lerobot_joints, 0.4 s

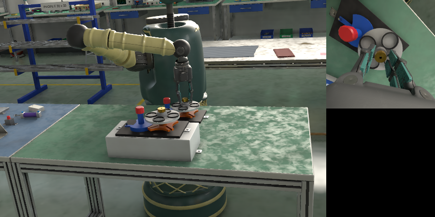R joints 122 34 71 119 113 78 -99, 589 -28 102, 0 1 -100, 5 100 1, 38. Torso joints 506. Base. Camera 2404 -278 721, -94 7 -34, 11 99 -9
{"j1.pos": 121.6, "j2.pos": 34.1, "j3.pos": 71.3, "j4.pos": 119.1, "j5.pos": 113.0, "j6.pos": 77.8, "j7.pos": -99.1, "grip.pos": 34, "t1.pos": 505.8, "forward.pos": 0.0, "left.pos": 0.0, "turn_left.pos": 0.0}

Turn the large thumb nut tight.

{"j1.pos": 125.5, "j2.pos": 32.7, "j3.pos": 66.8, "j4.pos": 119.0, "j5.pos": 115.6, "j6.pos": 74.5, "j7.pos": -66.2, "grip.pos": 0, "t1.pos": 505.8, "forward.pos": 0.1, "left.pos": 0.0, "turn_left.pos": 0.0}
